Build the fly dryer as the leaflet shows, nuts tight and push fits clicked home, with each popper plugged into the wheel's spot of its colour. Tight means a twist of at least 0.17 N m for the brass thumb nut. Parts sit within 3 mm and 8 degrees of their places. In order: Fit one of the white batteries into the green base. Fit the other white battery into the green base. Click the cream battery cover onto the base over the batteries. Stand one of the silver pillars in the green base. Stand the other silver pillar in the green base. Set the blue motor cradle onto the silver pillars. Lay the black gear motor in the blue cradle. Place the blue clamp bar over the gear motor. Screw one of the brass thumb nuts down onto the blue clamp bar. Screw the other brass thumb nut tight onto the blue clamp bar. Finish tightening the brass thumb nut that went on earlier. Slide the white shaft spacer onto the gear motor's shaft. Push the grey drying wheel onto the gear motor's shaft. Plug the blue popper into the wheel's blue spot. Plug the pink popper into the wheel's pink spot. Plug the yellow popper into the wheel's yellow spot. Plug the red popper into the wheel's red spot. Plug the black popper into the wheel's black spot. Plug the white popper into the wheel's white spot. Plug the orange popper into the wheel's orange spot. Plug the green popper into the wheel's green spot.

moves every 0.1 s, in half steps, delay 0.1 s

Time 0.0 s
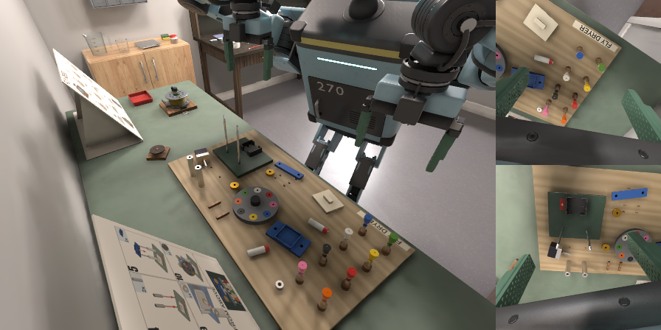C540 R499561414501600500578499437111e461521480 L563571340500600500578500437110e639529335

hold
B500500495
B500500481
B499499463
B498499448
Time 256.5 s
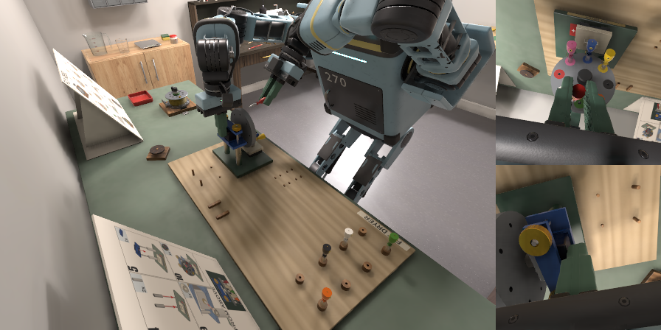C540 R480600402500600499417500444000e485544480 L508587429445579474550507414014e565519375

L469560511513492525500e470542514
L470546495509494520500
L482524491504496512500
hold
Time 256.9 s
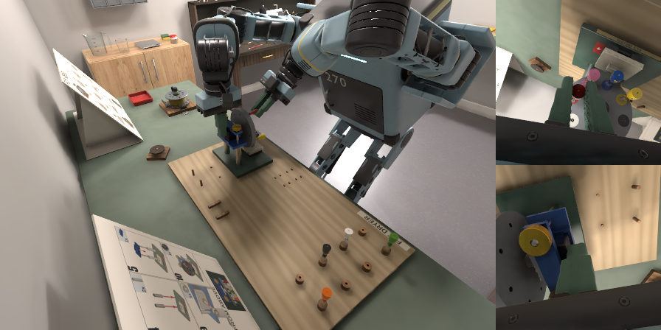C540 R480600402500600499417500444000e485544480 L502600433432569476553524419014e558528379

L500500500500500500500
hold
hold
L495500497
L490500494
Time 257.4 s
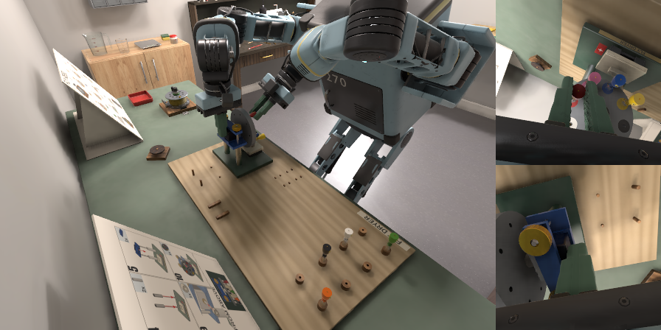C540 R480600402500600499417500444000e485544480 L501601433431568476553526419014e558529379

L491500492
L493500493
L493500496
L495500497
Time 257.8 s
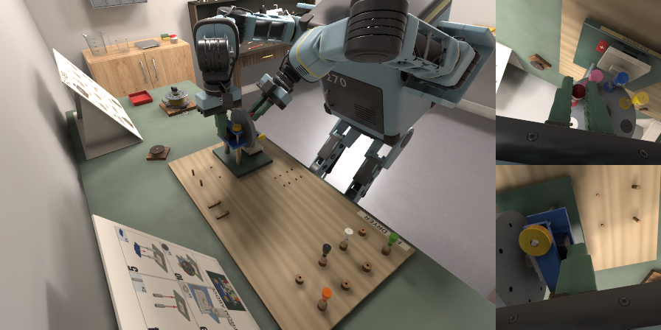C540 R480600402500600499417500444000e485544480 L499601432431568476553526419014e558529378

L493500496
L492500495
hold
hold
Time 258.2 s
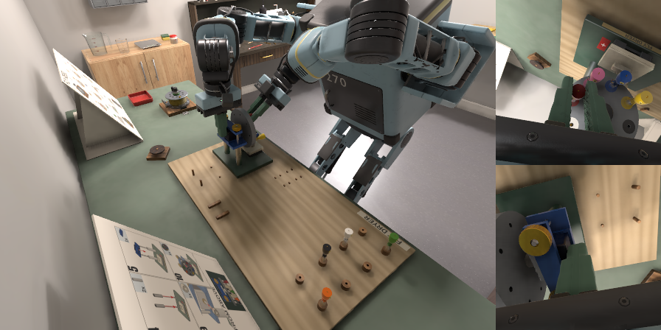C540 R480600402500600499417500444000e485544480 L497601431431568476553526419014e558530378

L500500500
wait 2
L497500498
R502500501 L492500495
R503500502 L490500494
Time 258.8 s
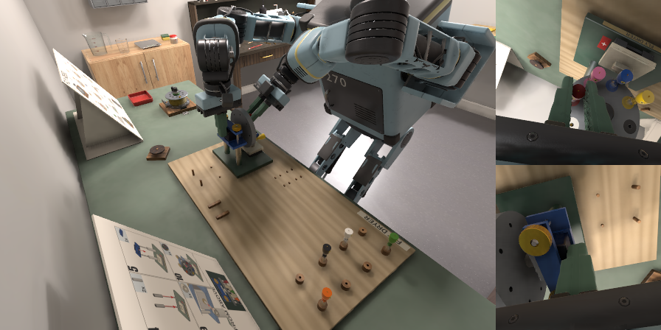C540 R480600402500600499417500444000e485544480 L497601430431568476553526419014e558530377

L490500494
R505500503 L487498491e502496501
R507500504 L485498490
hold
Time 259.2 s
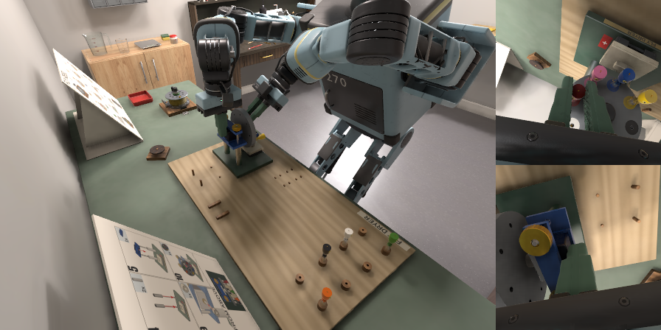C540 R480600402500600499417499444000e485544480 L496601430431569477553526419015e559530377

hold
hold
R503500502 L492498495
R500500500 L495498497
L500498500
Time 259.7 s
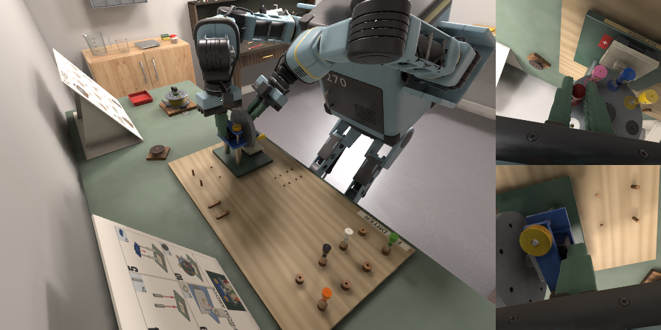C540 R480600402500600499417499444000e485544480 L496601430431569477553526419014e559530377

L503498502
L504500505
hold
hold
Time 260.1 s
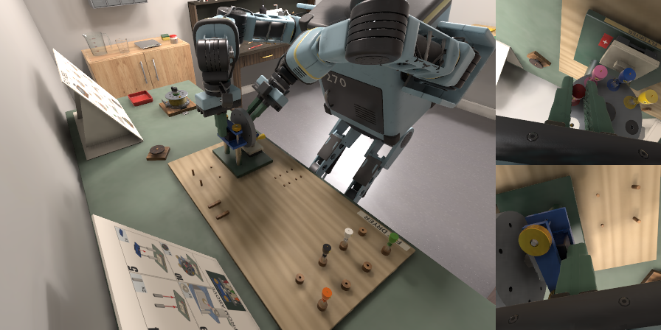C540 R480600402500600499417500444000e485544480 L496601430431568476553526420014e558530377

L505498503500500500511
hold
hold
hold
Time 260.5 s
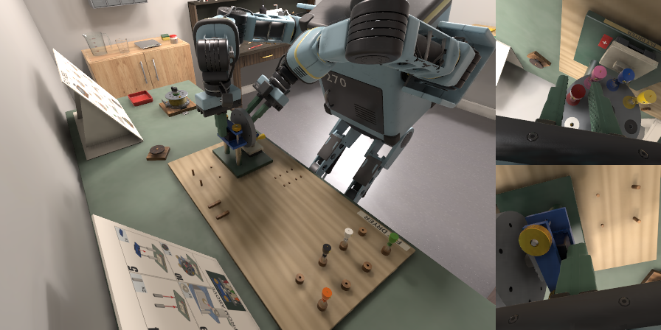C540 R480600402500600499417500444000e485544480 L496601430431568476553526420025e558530377

L511492505
L532476513498500499500
L543462518496502495500e513464506
L546456517491506487500e517456511
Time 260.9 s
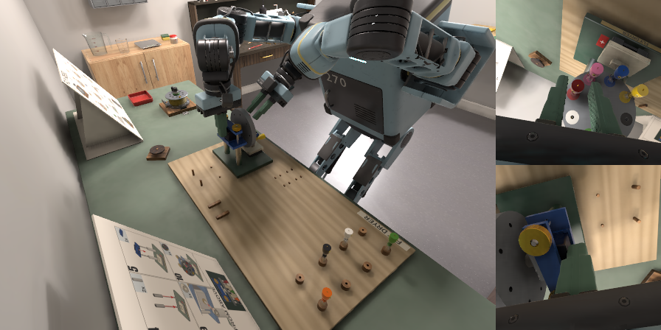C540 R480600402500600499417500444000e485544480 L501597432431568476553525419025e559528378

L541462503489508481500e522460500
L532476476486510477500e527470484
L524492444484512473500
L523504420481516467500
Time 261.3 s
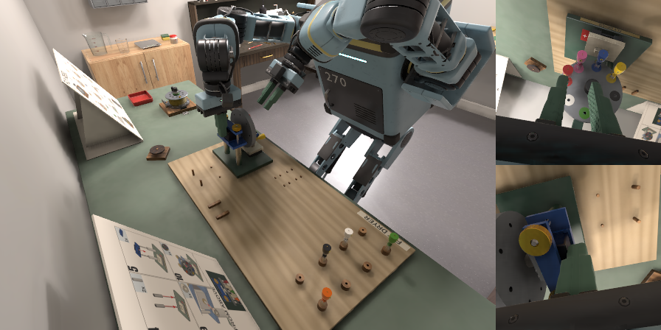C540 R480600402500600499417500444000e485544480 L509590429440575473550509414025e564519377

L524508399478520460500
L527510387479522455500e554498437
L529510381480524454500e554504442
L529510381481526452500e549508449
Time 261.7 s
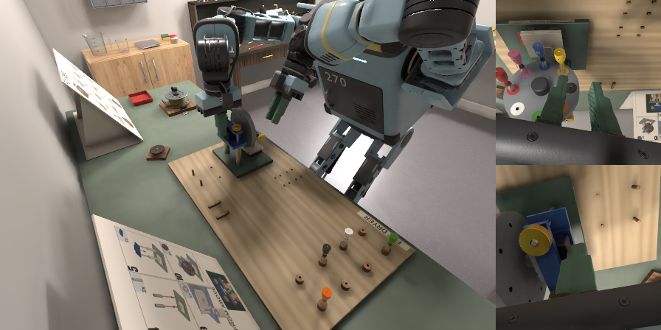C540 R480600402500600499417500444000e485544480 L514592406461586468535482408025e574519364

L530510379484526451500e544514454
L532510380484526451500e539512461
L532510380486528451500e531514470
L530508379490528449500e523518475
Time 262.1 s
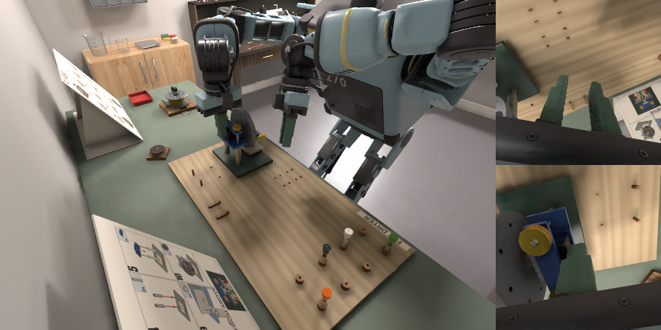C540 R480600402500600499417500444000e485544480 L521594380487592462505463407025e585521353

L529506381492528450500e516518479
L529506381494528451500e510516485
L529506381496526450500
L530506379498526447500
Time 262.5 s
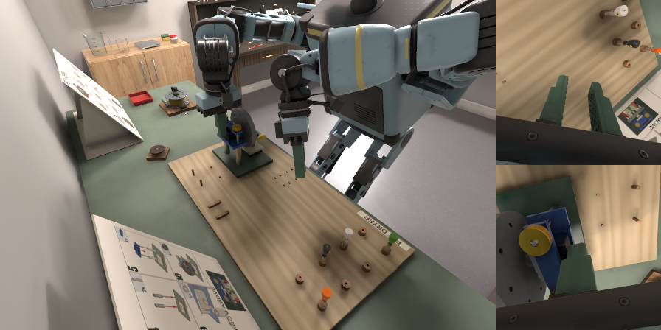C540 R480600402500600499417500444000e485544480 L528596353514590458471464411025e589525348

L528504382500526448500
L527502387502524452500e483520501
L524506404504522457500e478518505
L517512425503518462500
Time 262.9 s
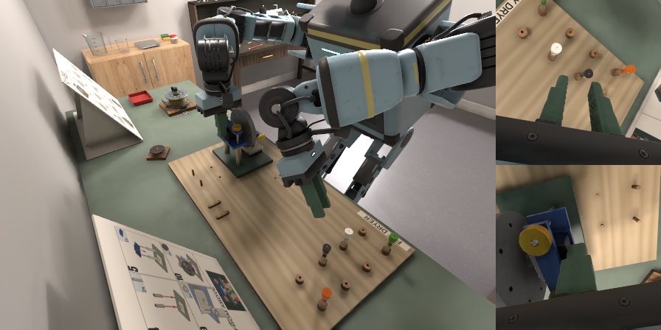C540 R480600402500600499417500444000e485544480 L534597327539581456445482418025e587530347

L510524452502514468500
L505536477503512473500
L503532492503508481500
L501514498
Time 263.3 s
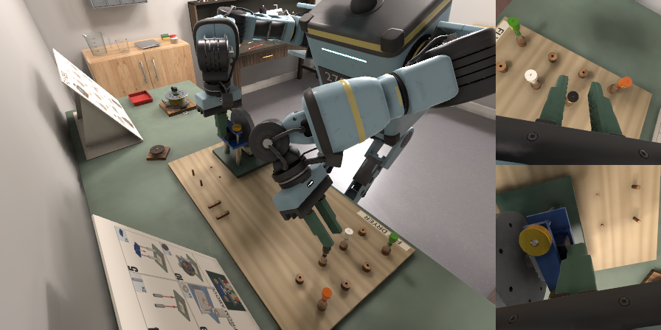C540 R480600402500600499417500444000e485544480 L536603318553572454435499424025e581537348

L500502500498502499500
hold
hold
L499520502
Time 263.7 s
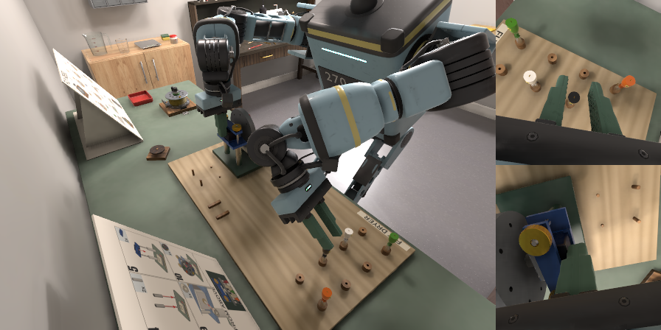C540 R480600402500600499417500444000e485544480 L536604318554571454434500425025e580539349

L499540502
L500544500499500502500
L500534500
L500520500
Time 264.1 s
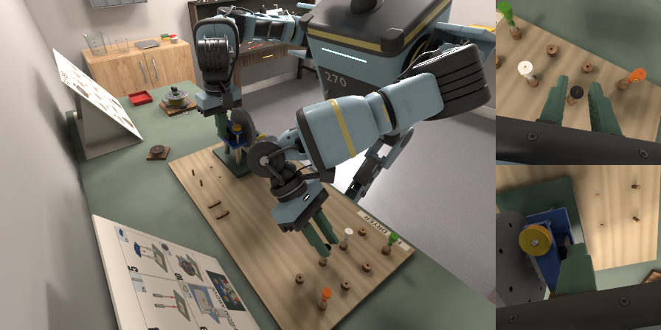C540 R480600402500600499417500444000e485544480 L536612318553571453434499425025e579543348

hold
hold
hold
L502500501500500500475
hold
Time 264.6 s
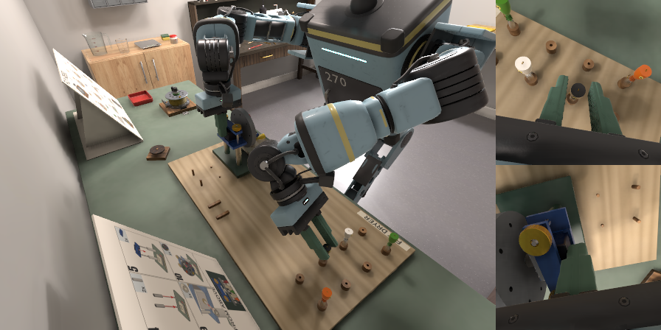C540 R480600402500600499417500444000e485544480 L536613318553571453434499425025e578544348

hold
hold
L500484500e502484504
L498456499501500503500
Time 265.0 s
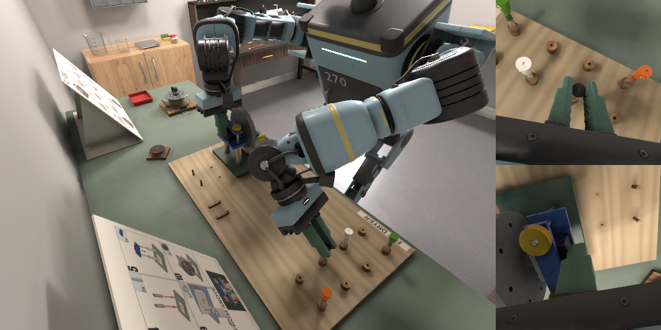C540 R480600402500600499417500444000e485544480 L536613318553571453434499425014e578544348

L497438501498498506500
L498432503496494514500
L496444517495492523500
L493466536493488529500
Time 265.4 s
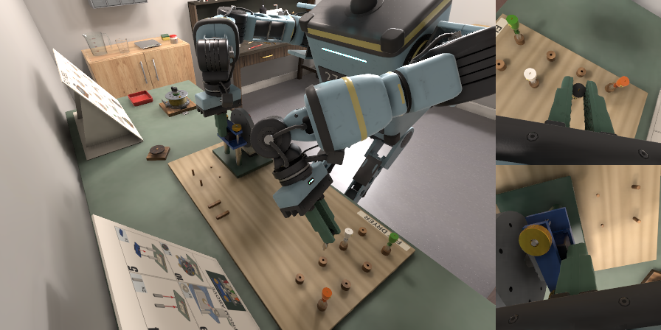C540 R480600402500600499417500444000e485544480 L536600319548574453437492423014e582536348

L490484548493486529500e523472498
L490494553494488527500e516476501
L490500565495486530500e517480499
L487502580495484537500
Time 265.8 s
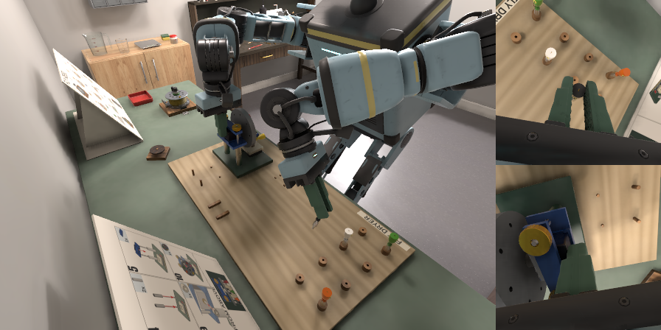C540 R480600402501600499417500444000e485544480 L534597330535581453448475418014e588530347

L482502598495480544500
L480502613495476552500
L480500620498472556500e500478512
L479502622501472555500e491476518
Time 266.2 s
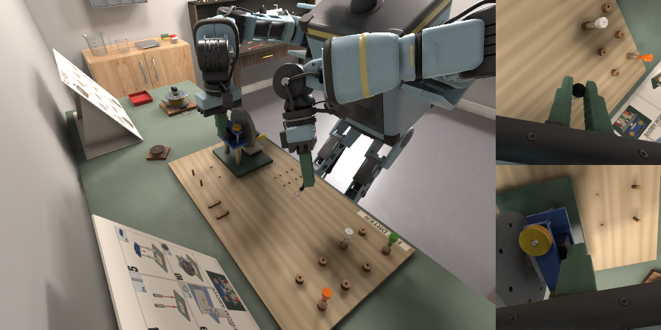C540 R480600402500600499417500444000e485544480 L530597353512587453474457414014e591526347

L478502624504472557500e479484522
L478500624507472556500e472486525
L478498624509474556500e462486533
L478498624510474554500e451488543
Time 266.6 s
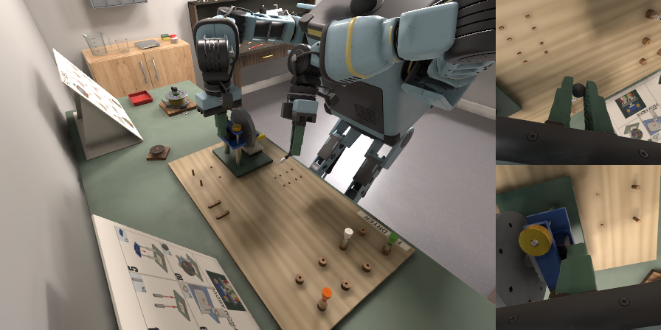C540 R480600402500600499417500444000e485544480 L525597380484588455512456411014e586522352

L479498615513476551500e447494547
L482498602513478546500e448498548
L482500588515480543500e452504545
L479506574516482541500e455510545
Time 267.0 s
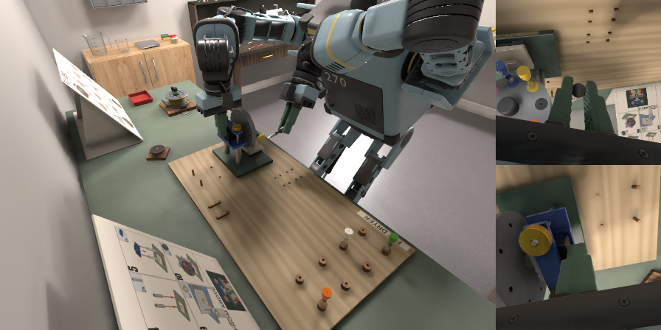C540 R480600402500600499417500444000e485544480 L521597404459581457541475412014e575520362

L472512551516484539500e462516533
L468522524513486535500
L472520506510490525500
hold
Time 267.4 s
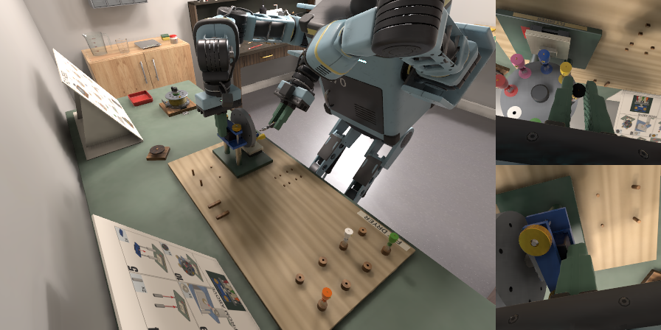C540 R480600402500600499417500444000e485544480 L515600413443572460555497417014e566524369

hold
L500500500
hold
L497500498
L492500495
